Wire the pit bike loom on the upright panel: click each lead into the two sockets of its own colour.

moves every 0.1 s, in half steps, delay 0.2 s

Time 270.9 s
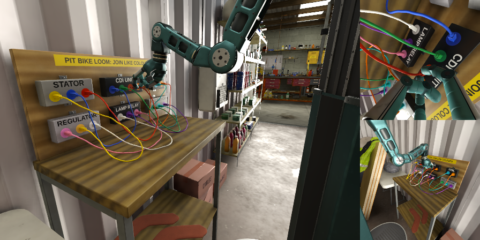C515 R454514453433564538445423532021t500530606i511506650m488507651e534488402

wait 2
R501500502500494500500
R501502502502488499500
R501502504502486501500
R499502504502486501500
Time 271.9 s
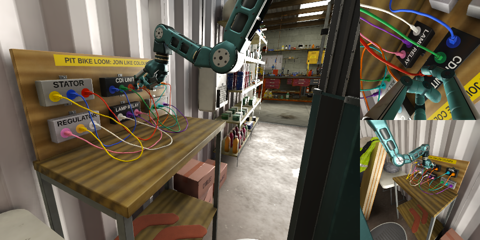C515 R454514453429563532442422524021t500530606i511506650m488507651e534488404

R485500506
R482500509
R481502512
R475504514
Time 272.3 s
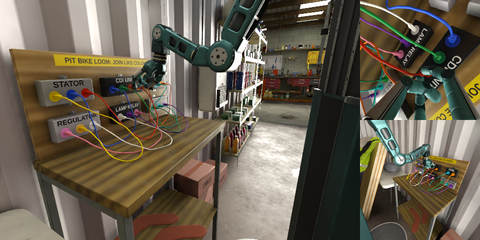C515 R451514455429563532442422524021t500530606i511506650m488507651e532487405

R473504514
R471504515t500500501
R474506512
R478504511
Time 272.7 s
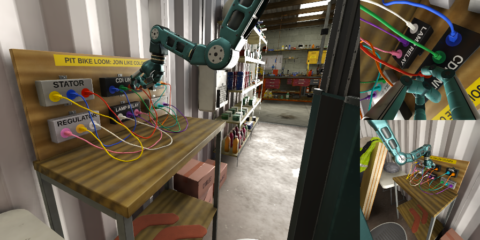C515 R449514456429563531442422524020t500530606i511506649m488507650e530485407

R485504506t500500498
R493502504
R492502502
hold
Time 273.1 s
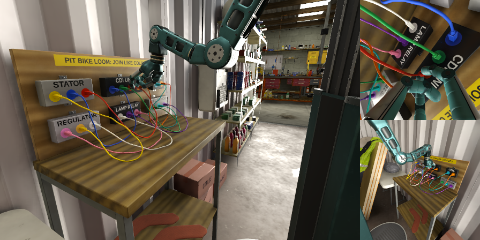C515 R449514456429563532442422524020t500530606i511506649m488507650e530486406

R493502504
hold
Rt500500502i500500498m500500498
Ri509505499m491505499
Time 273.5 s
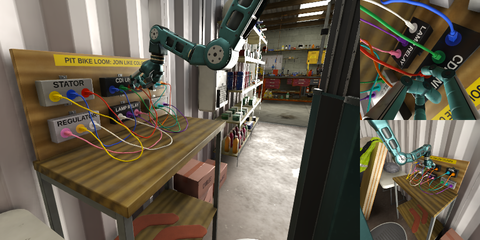C515 R449514456429563532442422524020t500530605i511506649m488507650e530486406

Rm491505498
Ri509505498m491505498
Rt500500499i505503502m496502502
R501498498t500499498i500500503m501499503
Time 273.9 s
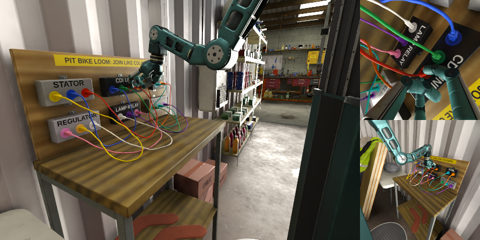C515 R448515457429563532442422524031t500530607i518510648m481511649e530485406

Ri496498503m504497503
Ri496498503m504498502
Rt500500501
hold
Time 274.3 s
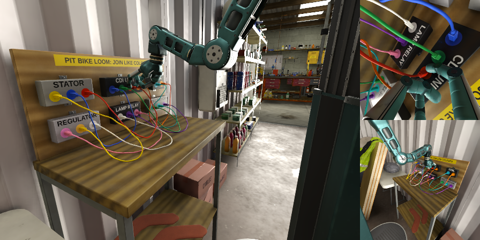C515 R448514456429563532442422524031t500529605i519511651m481511651e530485406

hold
Rt500500501
hold
R502498499
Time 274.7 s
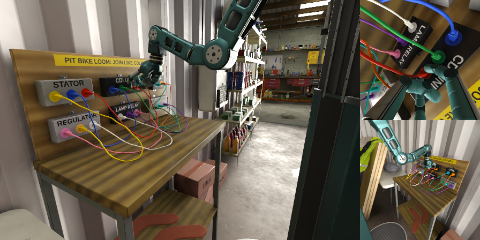C515 R448514457429563532442422524030t500529606i517510652m482510652e530485406

R511490495
R524482489
R543478477501500504500
R561478467504500505500
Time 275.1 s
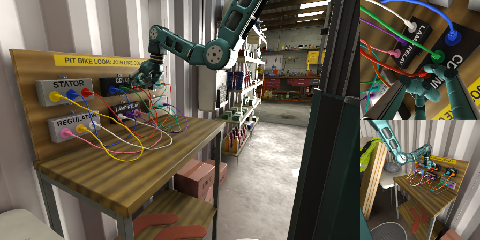C515 R450513456429563532442422524030t500529606i517510652m482510652e531486406

R575484459507500508500
R583490455509502510500
R583498455509502510500
R575498459509500510500
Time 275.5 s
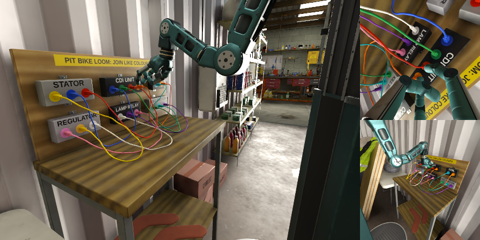C515 R463509449426559534446419522029t500529606i517510652m482510652e545493396

R563500465507500510500
R548500473507500510500
R536500481506500507500
R525498486504500505500
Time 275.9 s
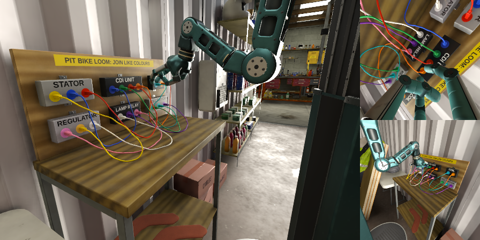C515 R477508440423551538452414517030t500529606i517510652m482510652e561496385

R512500492
hold
hold
hold
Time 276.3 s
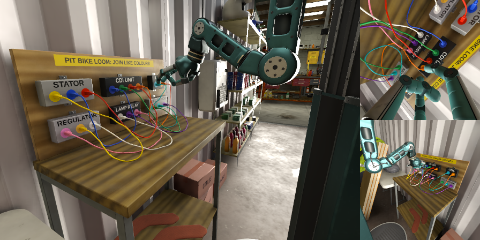C515 R482508437421548539454412515030t500529606i517510652m482510652e565496381

hold
hold
hold
hold
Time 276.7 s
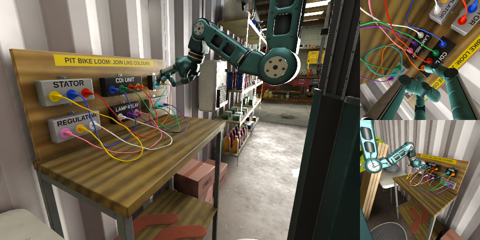C515 R481508438421548539454412515029t500529606i517510652m482510652e565496382

hold
hold
hold
hold
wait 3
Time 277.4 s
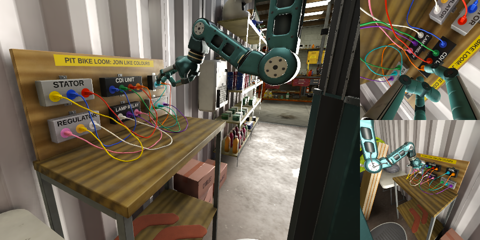C515 R481508438421548539454412515029t500529606i517510652m482510652e565496382

hold
hold
hold
hold
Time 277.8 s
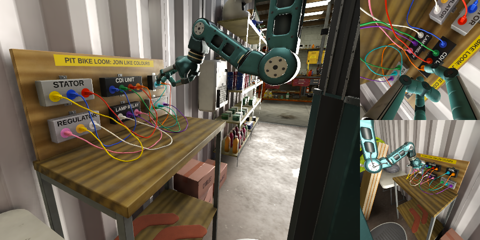C515 R481508438421548539454412515030t500529606i517510652m482510652e565496382

done
